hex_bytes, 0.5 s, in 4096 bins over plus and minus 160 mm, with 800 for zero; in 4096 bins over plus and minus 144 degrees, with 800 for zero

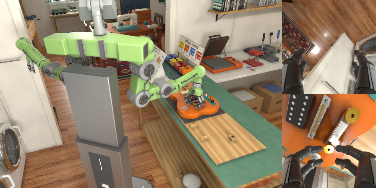R 329 885 1249, -9 99 -11, 77 0 -63, 29, tips 19 -22 131, 18 23 131, -18 23 131, -18 -23 131. L -859 661 1596, -6 84 54, -47 45 -76, 126, tips 18 74 147, 18 -74 147, -18 -74 147, -18 74 147. Base. Camera 966, -3 52 85, 100 5 0

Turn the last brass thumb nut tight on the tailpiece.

800800800800800800D358007E48028007F97F68007B280080084E800800800800800800800000800800800800800800800800800800800800800800800
